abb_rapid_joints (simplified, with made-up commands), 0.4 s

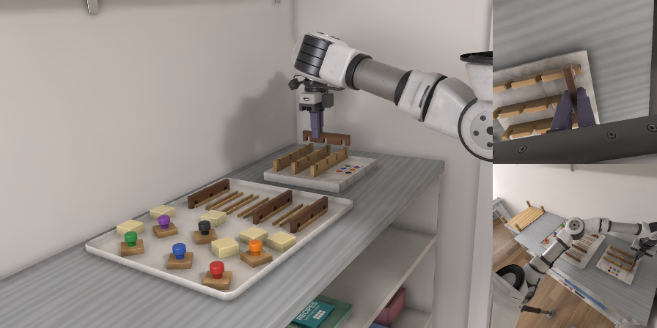R joints 8 106 104 65 69 85 -65, 732 -412 86, 0 -1 -100, -9 -100 1, 9. Torso joints 607. Base. Camera 168 886 435, 50 -81 -29, -86 -51 -6
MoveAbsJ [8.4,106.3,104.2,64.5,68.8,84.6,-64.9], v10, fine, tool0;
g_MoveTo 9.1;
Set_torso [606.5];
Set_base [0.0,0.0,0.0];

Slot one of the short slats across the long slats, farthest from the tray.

MoveAbsJ [8.2,104.9,105.0,65.3,69.7,83.0,-65.3], v50, fine, tool0;
g_MoveTo 0.1;
Set_base [-0.1,0.0,0.0];
